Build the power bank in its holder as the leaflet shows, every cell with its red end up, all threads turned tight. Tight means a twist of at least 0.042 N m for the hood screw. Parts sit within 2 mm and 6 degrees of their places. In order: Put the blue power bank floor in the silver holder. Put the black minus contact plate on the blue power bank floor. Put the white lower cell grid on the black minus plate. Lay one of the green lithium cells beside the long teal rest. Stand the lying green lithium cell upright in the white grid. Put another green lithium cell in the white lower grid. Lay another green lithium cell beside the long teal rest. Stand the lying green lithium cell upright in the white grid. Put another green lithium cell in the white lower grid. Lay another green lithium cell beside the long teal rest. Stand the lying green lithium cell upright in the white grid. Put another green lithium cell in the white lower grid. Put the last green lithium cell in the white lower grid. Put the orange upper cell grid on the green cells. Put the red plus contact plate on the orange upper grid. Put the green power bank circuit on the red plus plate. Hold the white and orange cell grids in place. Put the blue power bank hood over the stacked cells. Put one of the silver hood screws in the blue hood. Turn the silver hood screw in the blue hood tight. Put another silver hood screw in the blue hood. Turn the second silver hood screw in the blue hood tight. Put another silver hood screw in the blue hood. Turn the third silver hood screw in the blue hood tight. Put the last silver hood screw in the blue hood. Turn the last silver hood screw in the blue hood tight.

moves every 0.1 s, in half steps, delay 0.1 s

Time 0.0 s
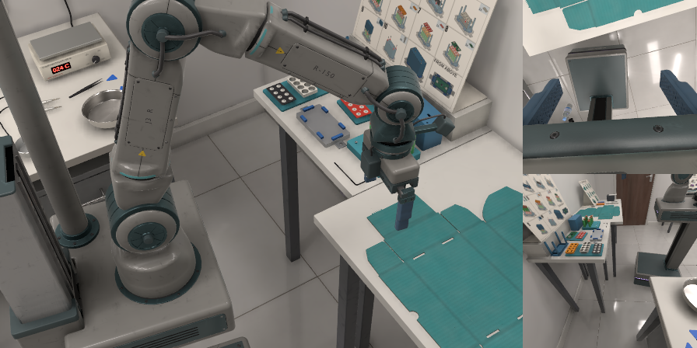C544 R540707439500600500531500405110e460611439

hold
B500500503
B502500509
B503500519
R501500502 B505500530
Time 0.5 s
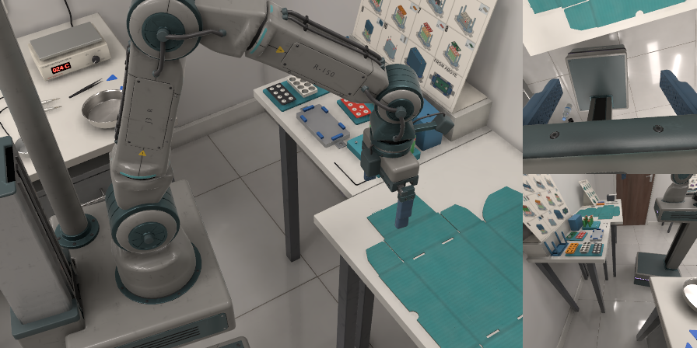C544 R541707442500600501533500406110e461611440

B506500540
B508500549
R501500502 B509500556
B511501563
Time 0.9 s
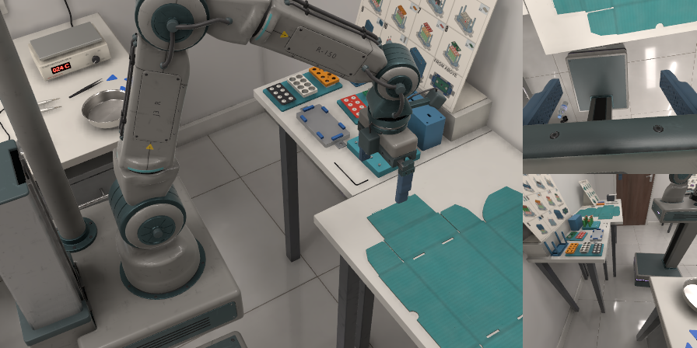C544 R541707459500600501546500411110e462611446

B512501569
B512501574
R498500501 B512501578
B513501582
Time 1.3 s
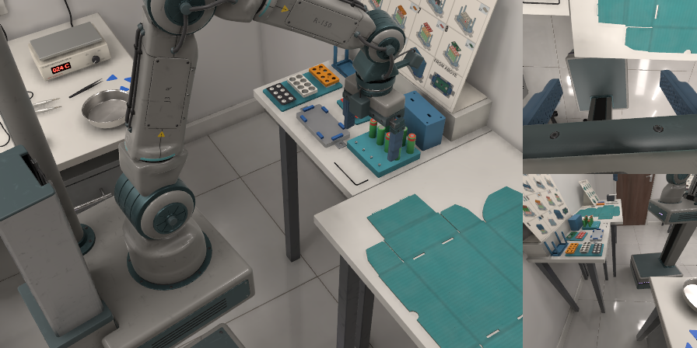C544 R536707486500600500563500423110e462611457

B514501584
B515501585
R500500500 B514501585
B514501584
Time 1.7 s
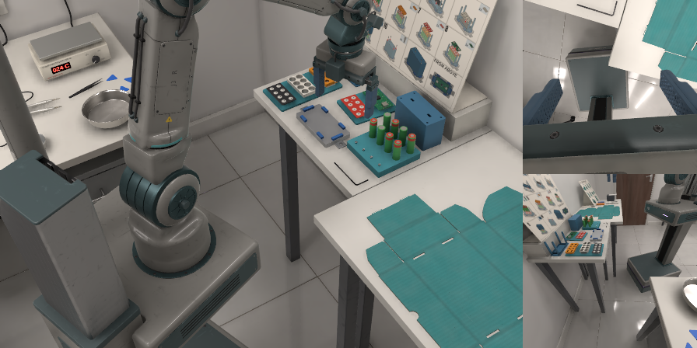C544 R524707515500600500580500440110e459611469

B513501581
B513501577
B512501572
B511501566
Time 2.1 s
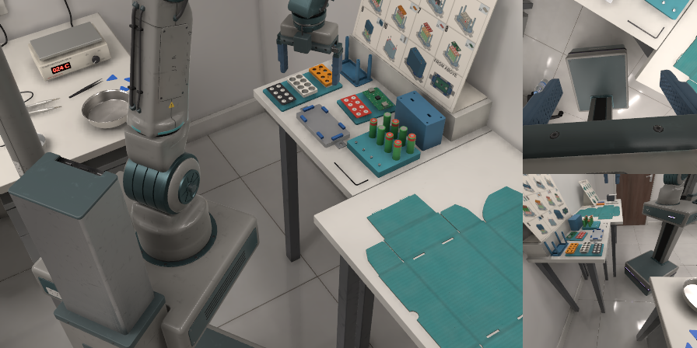C544 R507707538500600500592500460110e454611479

B510501559
R502500499 B509501551
R502500499 B507501543
B505501534
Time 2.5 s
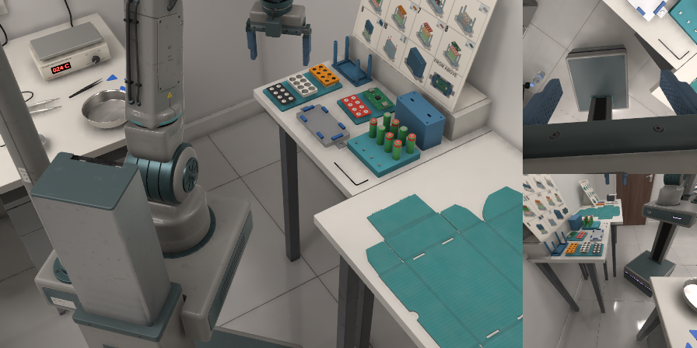C544 R493707552500600500597500475110e449611485

B504501525
B503500515
R502500499 B503500506
B510500500
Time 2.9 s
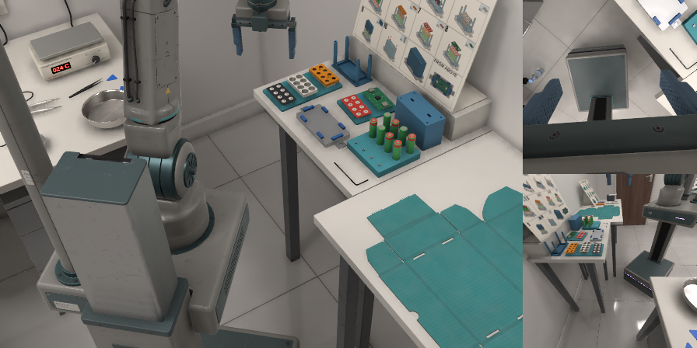C544 R488707556500600500598500480110e448611487

R502500499 B525500499
B541500499
B552500498
B555500498
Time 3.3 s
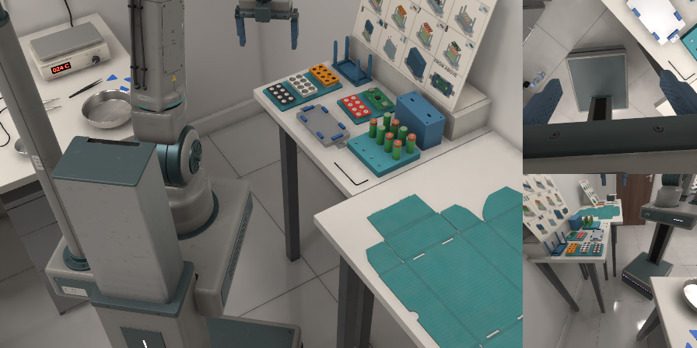C544 R491707571500600500598500480110e451611501

B551500498
B540500499
B525500499
hold
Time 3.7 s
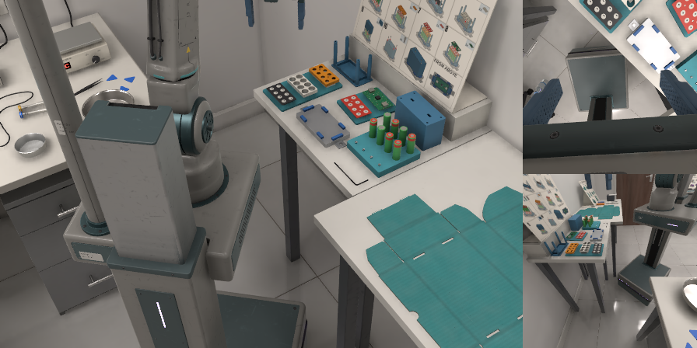C544 R494707588500600500598500479110e454611518

hold
hold
hold
hold
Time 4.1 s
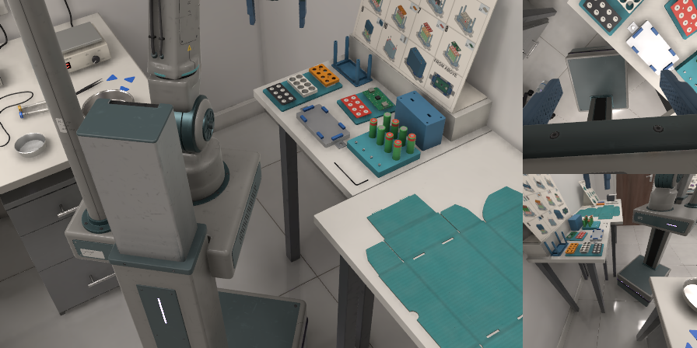C544 R495707588500600500598500479110e454611518

hold
R509494505500496500500 B500500500
R521490517500490500483
R541496532500482500500
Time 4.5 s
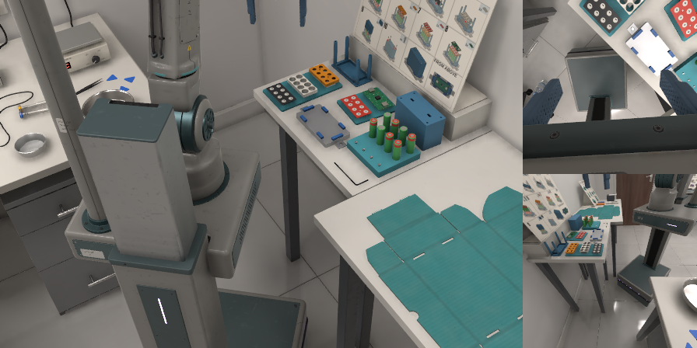C544 R496706589500600500598500483093e455611520

R559510545500476500469
R574526554500470500500
R578536558500468500468
R575544557500466500500
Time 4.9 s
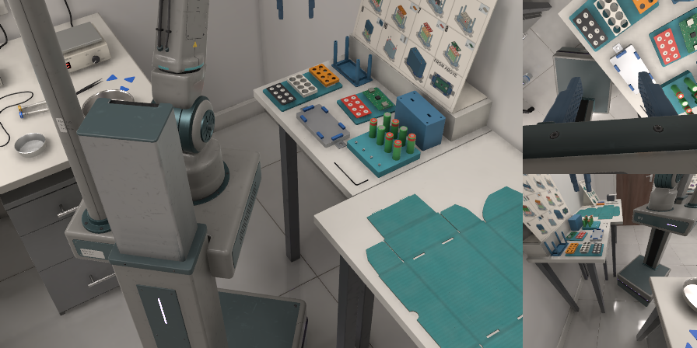C544 R510710600499600500600501503032e463617534

R575550556499466498486
R572558555501466497500
R568564552502468499500
R561570546502468499500
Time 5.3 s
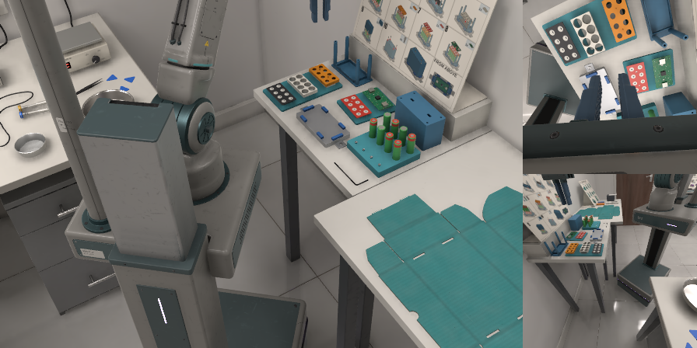C544 R525722611500600500596501527018e475629548

R552574540500468500500
R536572530500472500500
R525564519502478499500
R511546510502484499500
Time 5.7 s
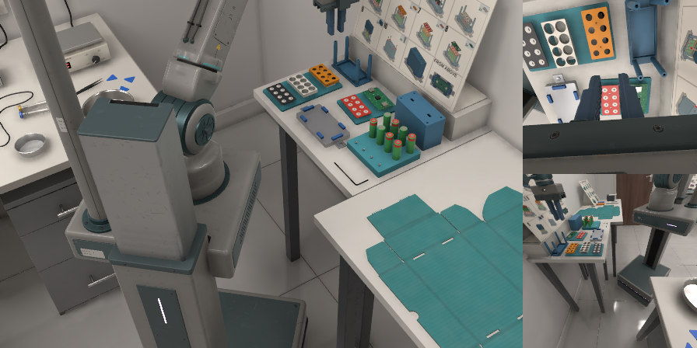C544 R534737618499600500589501546018e484641556

R504530503501490497500
R501516502501494497500
R500506500
hold
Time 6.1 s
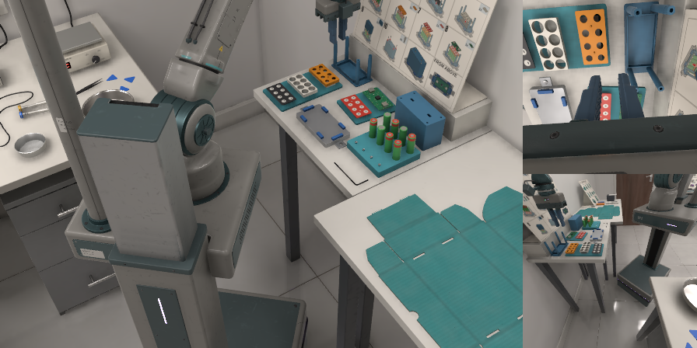C544 R534741619500600500586500550018e485643557

hold
hold
R508506507
R518518516500502500500
R527546525
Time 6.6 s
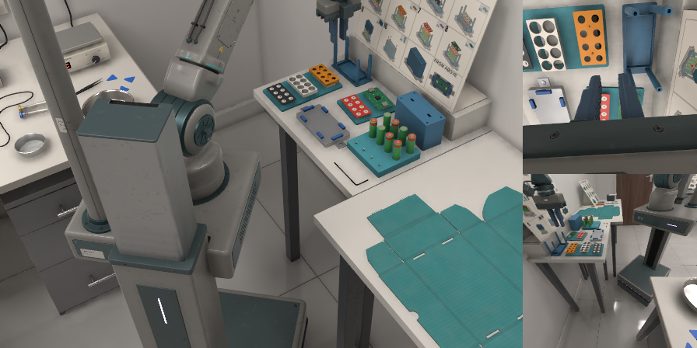C544 R536743620500600500587500550018e487645558

R529570529501502502500
R521592521501502502500
R512600512
R504592505
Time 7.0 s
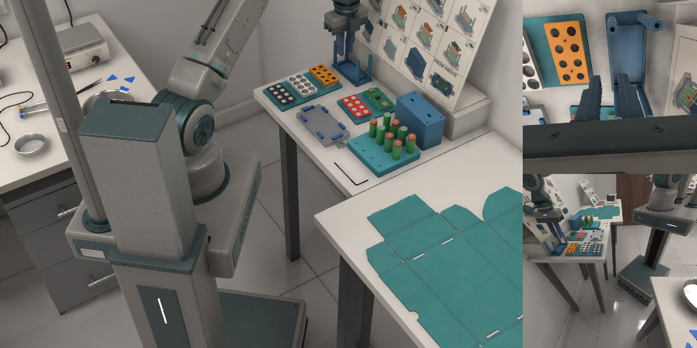C544 R540761625499600500587501549018e493659564

R501576502
R502554499
R500534500
R500516500
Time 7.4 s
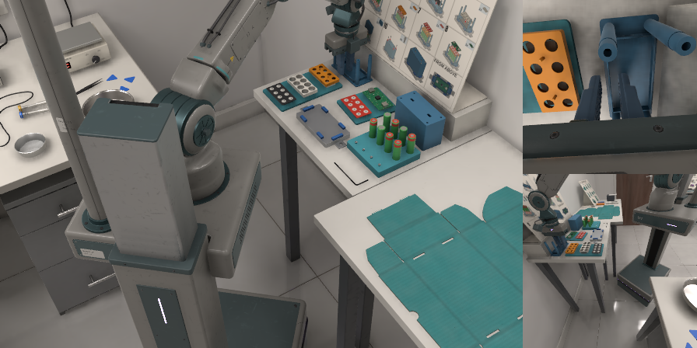C544 R540773625499600500587501549018e495666567

hold
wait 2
R499500498500502500482
hold
hold
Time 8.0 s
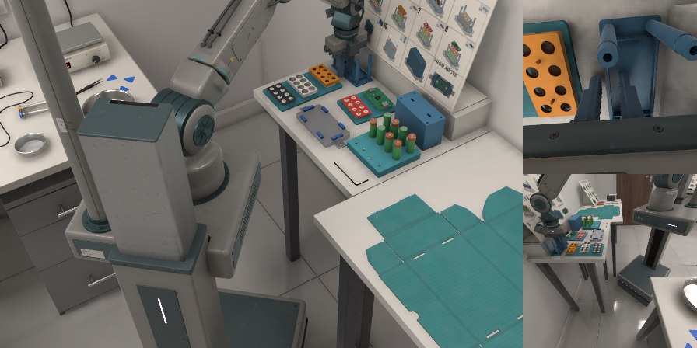C544 R540774625499600500588500548004e495666567

hold
R500492500
R500478500
R497466495
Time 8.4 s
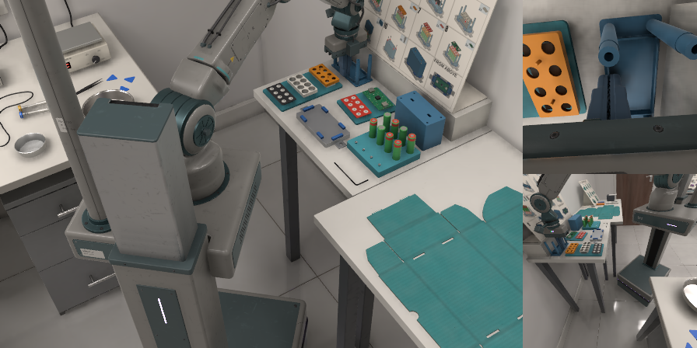C544 R540773625499600500588500548001e495665566

R492462484
R483464464
R474468439
R464476418e474424464
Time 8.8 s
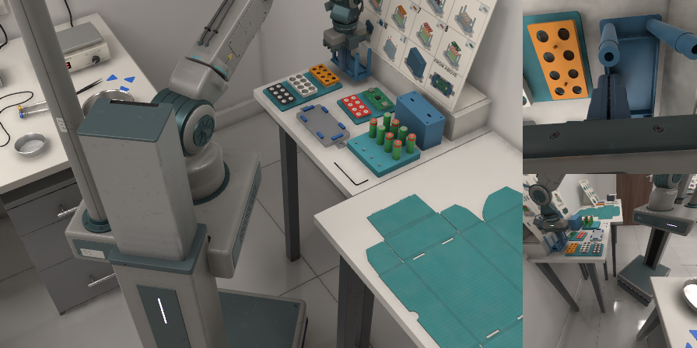C544 R538766619500600500588500548001e492654562

R460482409
R456488406
R456492406
R456494406
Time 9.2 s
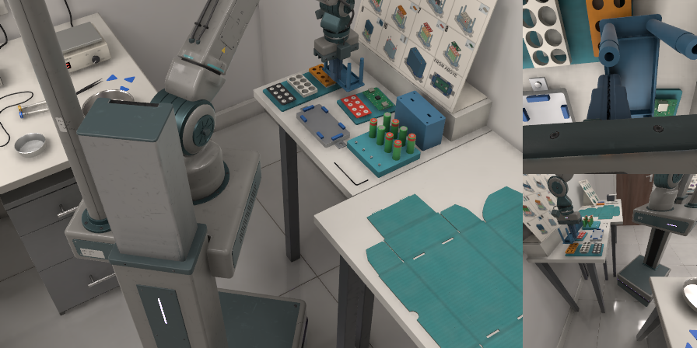C544 R530762600500600501588500548001e487640552

R456498406
R458502405
R459506407
R464510418
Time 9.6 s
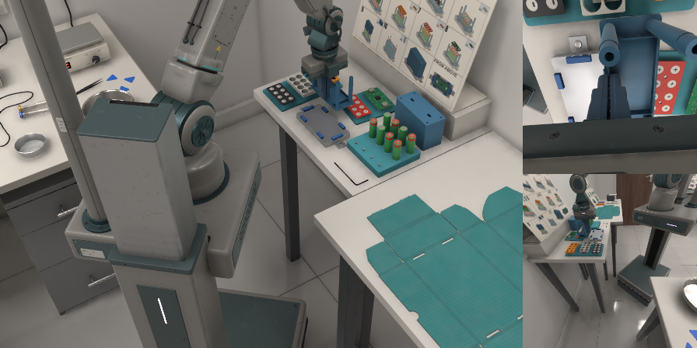C544 R521762580500600501588500548001e485631543

R469514433
R478518453
R487520473
R494516487
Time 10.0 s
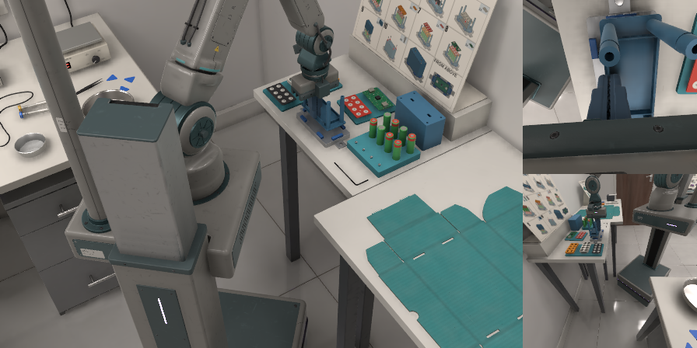C544 R516766567500600500588500548001e486629540

R498508496
hold
hold
hold
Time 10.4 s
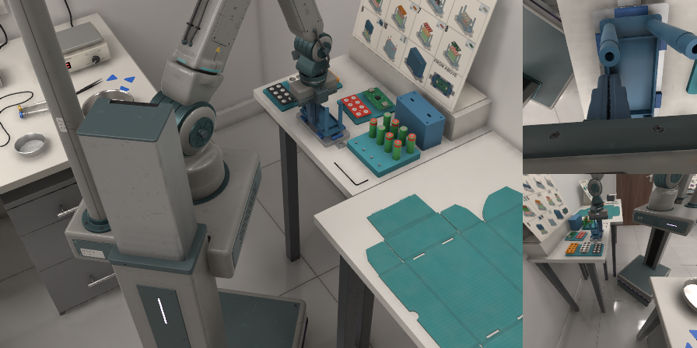C544 R516767566500600500588500548001e486629540

R503502501
R504504500
R504508498
R502510499
R500510500
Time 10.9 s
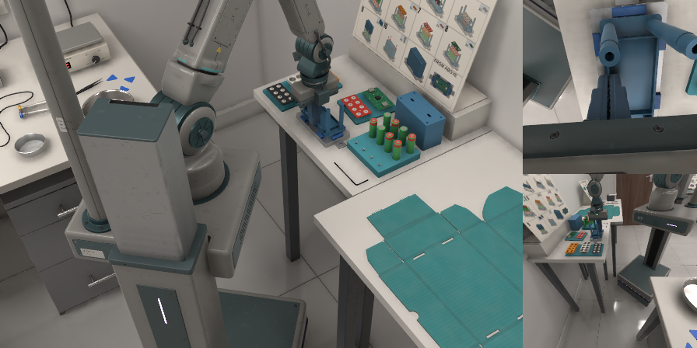C544 R516769566500600500588500548001e488630541

R500510500
R500510500
hold
R500500500
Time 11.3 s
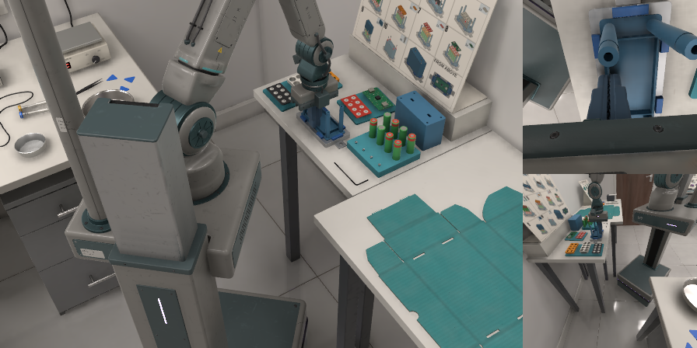C544 R516770566500600500588500548001e488632541

hold
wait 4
R500500500500500500512
hold
hold
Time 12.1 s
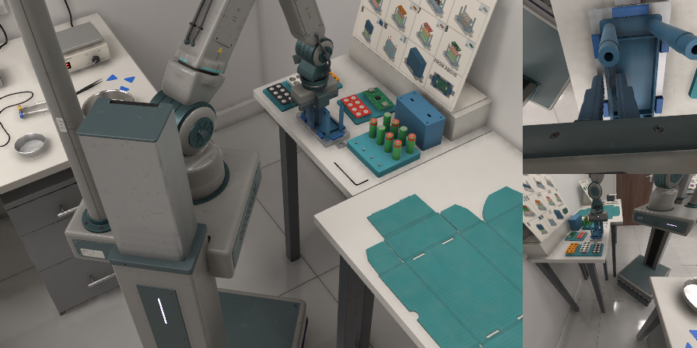C544 R516770566500600500588500548013e488631541

R500492500
R500478500
R500456500
R500436500
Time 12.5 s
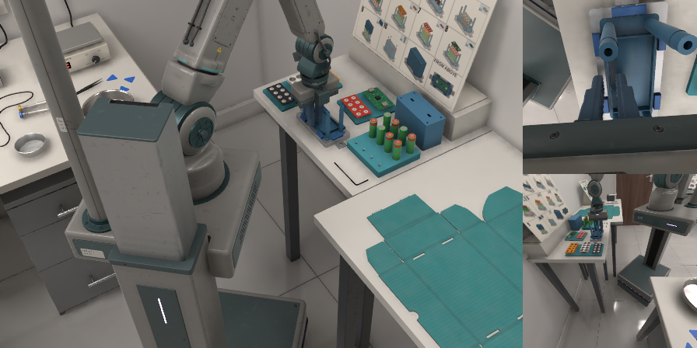C544 R516766566500600500588500548013e486629539

R500426500
R498426501
R494440507
R489458518500500500513
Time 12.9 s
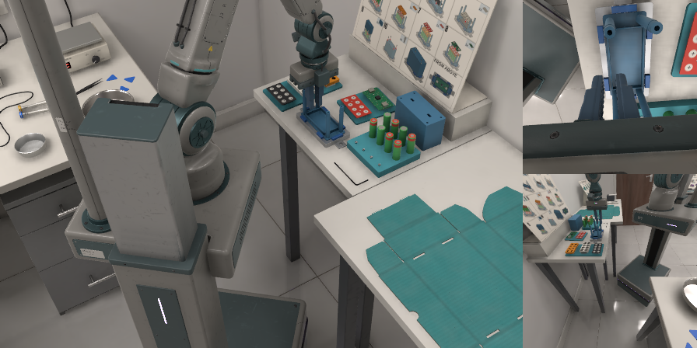C544 R516751567500600500588500548013e478621531

R477478541
R465492567500500500528
R453506584
R449516590500500500513
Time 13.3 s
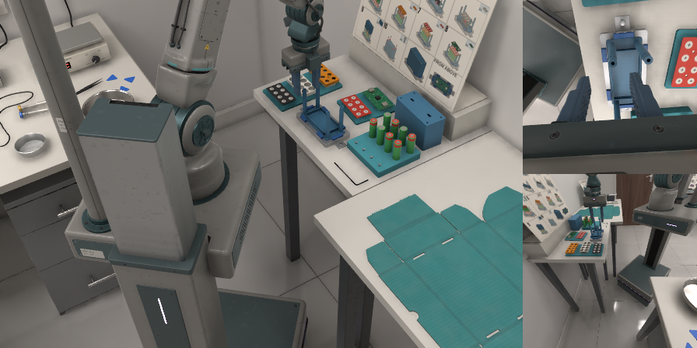C544 R509749579500600500588500548043e473621536

R450524592
R452530591
R452540586
R454546581
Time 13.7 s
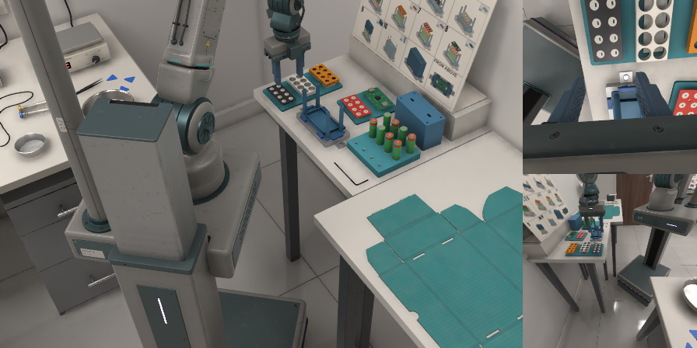C544 R498755598500600500588500548056e470628548

R462550566
R474550548
R485544529
R493534514
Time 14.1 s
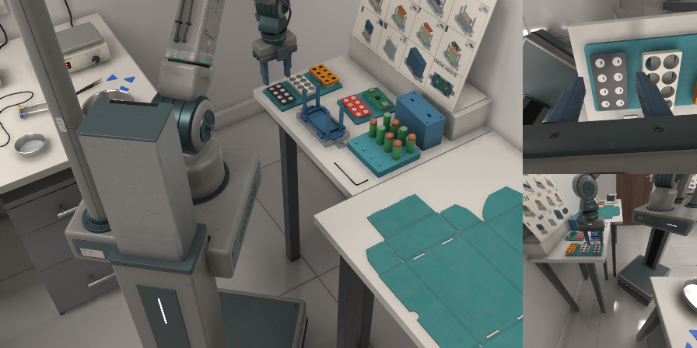C544 R491765609500600500588500548056e469637559

R497520504
hold
R500500500
hold
hold
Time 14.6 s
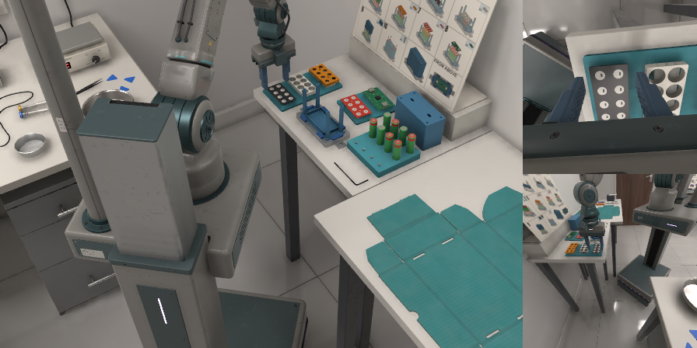C544 R491768609500600500588500548056e469638560

R500510500
R499518498
R500522500
R500518500
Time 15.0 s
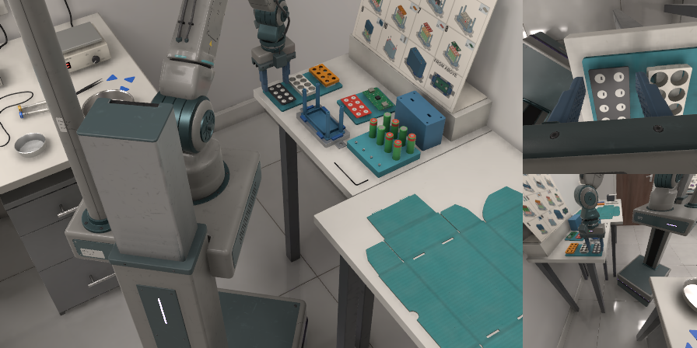C544 R491771609500600500588500548056e470640562

R500510500
hold
hold
R500500500500500500487
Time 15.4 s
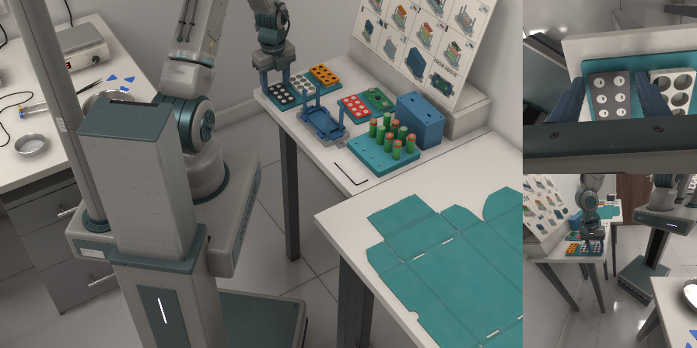C544 R491772609500600500588500548056e470641562

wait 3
R500500500500500500497
hold
R500500500500500500497
R500500500500500500497
hold
R500498500
R500486500
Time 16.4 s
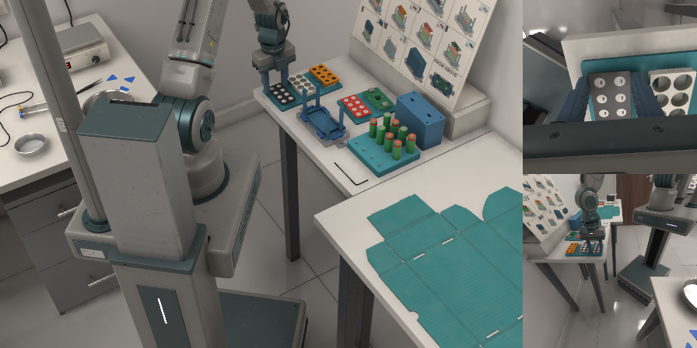C544 R491772609500600500588500548045e470641563

R501470497
R505446491503500501500
R514428482504500503500e493452452
R526420466506500504500
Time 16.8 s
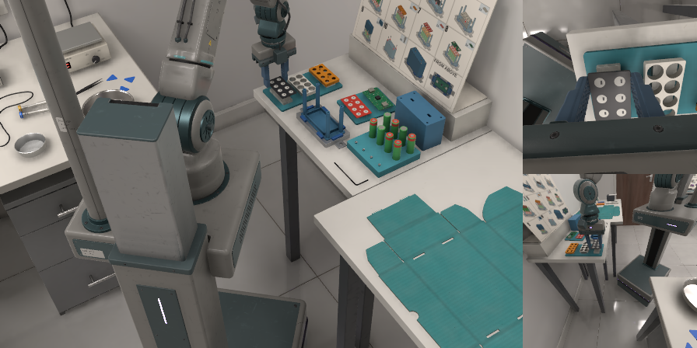C544 R492762607499600502588500548045e469634556

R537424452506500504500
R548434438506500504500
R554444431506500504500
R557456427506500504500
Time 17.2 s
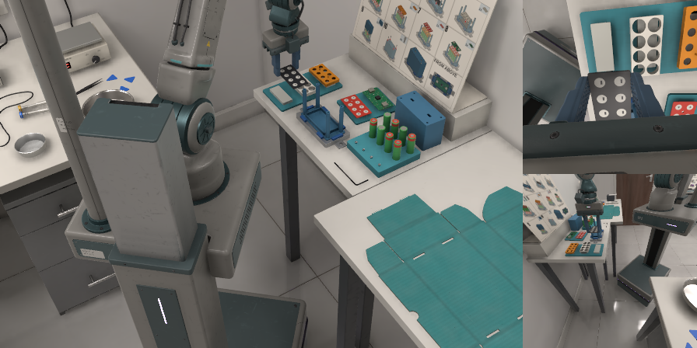C544 R502748596497600507588500548045e472624541

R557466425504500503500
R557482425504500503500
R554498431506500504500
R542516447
